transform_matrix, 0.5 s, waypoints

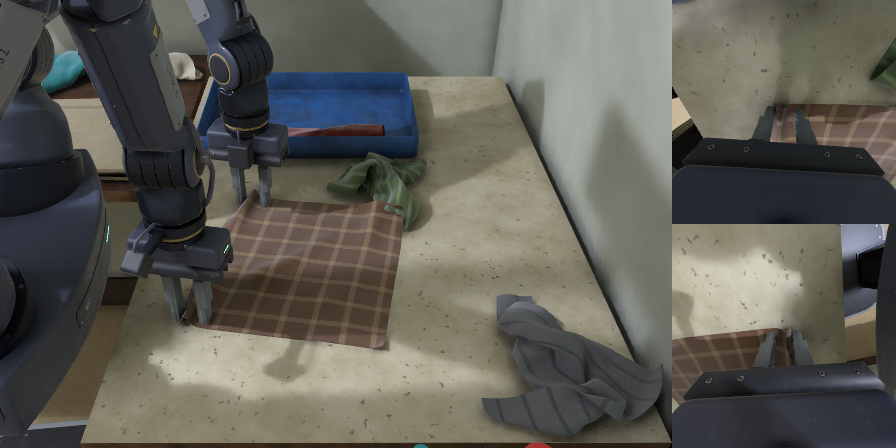R 291 -59 13, 1 0 -100, -95 30 -1, 24. L 372 190 13, 1 1 -100, 94 -34 1, 29. Base. Camera 398 -712 611, 9 80 -59, 99 -11 0
right matrix: -0.304 -0.953 0.006 0.291 -0.953 0.304 0.003 -0.059 -0.004 -0.005 -1.000 0.013; gripper: 0.024
left matrix: 0.336 0.942 0.007 0.372 0.942 -0.336 0.005 0.190 0.007 0.005 -1.000 0.013; gripper: 0.029
base: 0.000 0.000 0.000

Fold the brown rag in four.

right matrix: -0.303 -0.953 -0.006 0.290 -0.953 0.303 0.009 -0.059 -0.007 0.008 -1.000 0.011; gripper: 0.010
left matrix: 0.332 0.943 -0.002 0.372 0.943 -0.332 -0.001 0.190 -0.002 -0.002 -1.000 0.011; gripper: 0.010
base: 0.000 0.000 -0.001
